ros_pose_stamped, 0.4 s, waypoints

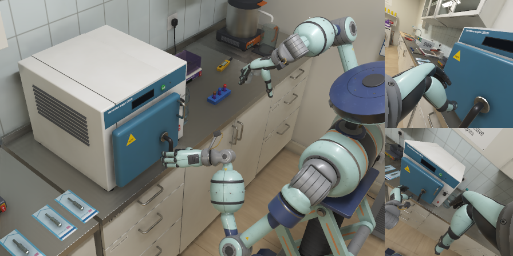R 377 71 1337, 0 0 -100, 100 0 0, 96, tips 15 -12 123, 21 106 124, 4 106 125, -13 107 122. L 559 301 1074, 85 -17 -49, -28 -94 -17, 44, tips 15 -17 124, 21 -76 125, 4 -76 125, -12 -77 122. Camera -188 1220 2156, 45 -63 -63, -78 -62 6
right_pose: {position: {x: 0.3774, y: 0.0711, z: 1.3369}, orientation: {x: 0.708, y: 0.706, z: -0.001, w: 0.000}}
right_gripper: {position: 0.0960}
right_thumb: {thumb_x: 0.0149, thumb_y: -0.0120, thumb_z: 0.1231}
right_index: {index_x: 0.0211, index_y: 0.1056, index_z: 0.1242}
right_middle: {middle_x: 0.0039, middle_y: 0.1063, middle_z: 0.1253}
right_ring: {ring_x: -0.0126, ring_y: 0.1067, ring_z: 0.1216}
left_pose: {position: {x: 0.5590, y: 0.3011, z: 1.0740}, orientation: {x: -0.848, y: 0.166, z: -0.503, w: 0.001}}
left_gripper: {position: 0.0436}
left_thumb: {thumb_x: 0.0150, thumb_y: -0.0174, thumb_z: 0.1242}
left_index: {index_x: 0.0210, index_y: -0.0761, index_z: 0.1251}
left_middle: {middle_x: 0.0041, middle_y: -0.0758, middle_z: 0.1250}
left_ring: {ring_x: -0.0124, ring_y: -0.0772, ring_z: 0.1216}

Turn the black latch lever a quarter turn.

right_pose: {position: {x: 0.3775, y: 0.0712, z: 1.3369}, orientation: {x: 0.708, y: 0.706, z: 0.000, w: 0.000}}
left_pose: {position: {x: 0.5673, y: 0.2429, z: 1.0151}, orientation: {x: -0.846, y: 0.030, z: -0.533, w: -0.018}}
left_gripper: {position: 0.0437}
left_thumb: {thumb_x: 0.0151, thumb_y: -0.0172, thumb_z: 0.1243}
left_index: {index_x: 0.0210, index_y: -0.0763, index_z: 0.1251}
left_middle: {middle_x: 0.0041, middle_y: -0.0760, middle_z: 0.1251}
left_ring: {ring_x: -0.0125, ring_y: -0.0764, ring_z: 0.1216}
